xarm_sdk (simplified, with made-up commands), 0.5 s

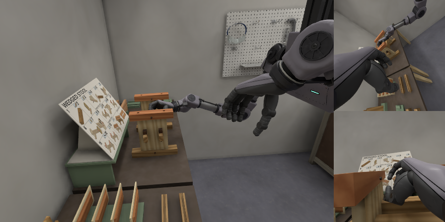R 682 -232 1018, 64 65 -40, 70 -29 65, 8, tips 16 30 108, 22 62 110, 5 43 74, -11 40 66, -27 38 59. L 411 234 1193, 25 3 -97, -24 97 -3, 57, tips 15 -11 124, 24 -82 126, 5 -82 126, -14 -83 121, -36 -83 109. Base. Camera 625 626 1416, -2 -91 -40, -100 5 -5
right.set_servo_cartesian([681.7, -231.7, 1018.4, 121.9, -40.1, 113.5])
right.set_gripper_position(70)
right.move_thumb(15.7, 29.8, 108.0)
right.move_index(22.3, 62.2, 109.8)
right.move_middle(5.0, 43.2, 73.7)
right.move_ring(-11.3, 40.3, 66.0)
right.move_little(-27.1, 37.9, 59.3)
left.set_servo_cartesian([410.6, 234.2, 1192.9, -178.0, 14.3, -165.9])
left.set_gripper_position(502)
left.move_thumb(15.2, -10.8, 124.2)
left.move_index(23.7, -82.5, 125.7)
left.move_middle(5.0, -82.5, 125.6)
left.move_ring(-14.0, -82.5, 121.5)
left.move_little(-35.6, -82.8, 109.1)
base.move(0.0, 0.0, 0.0)

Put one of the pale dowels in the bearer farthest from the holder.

right.set_servo_cartesian([681.9, -243.2, 1018.2, 121.9, -40.2, 113.5])
right.set_gripper_position(71)
right.move_thumb(15.8, 29.9, 108.0)
right.move_index(22.3, 62.1, 109.8)
right.move_middle(5.0, 43.0, 73.7)
right.move_ring(-11.4, 40.5, 65.6)
right.move_little(-27.2, 37.9, 59.3)
left.set_gripper_position(504)
left.move_thumb(15.3, -10.8, 124.3)
left.move_index(24.0, -82.7, 125.7)
left.move_ring(-14.0, -82.4, 121.5)
left.move_little(-35.2, -82.0, 109.3)
base.move(0.0, -0.1, 0.0)
